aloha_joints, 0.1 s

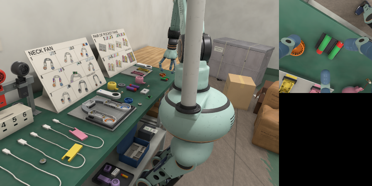R joints 60 37 109 12 31 -164, 218 -416 869, 0 0 -100, -6 100 0, 73, tips 0 -52 147, 36 20 144, -35 20 143. Torso joints 289. Base. Camera -217 847 1315, 41 -80 -44, -87 -49 8
[1.048, 0.638, 1.905, 0.209, 0.545, -2.855, 0.52, 0.000, -0.052, 0.147, 0.036, 0.020, 0.144, -0.035, 0.020, 0.143, 0.289, 0.000, 0.000, 0.000]

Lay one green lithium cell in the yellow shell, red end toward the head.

[1.052, 0.638, 1.907, 0.198, 0.542, -2.850, 0.38, 0.000, -0.043, 0.145, 0.026, 0.014, 0.133, -0.025, 0.014, 0.133, 0.289, 0.000, 0.000, 0.000]
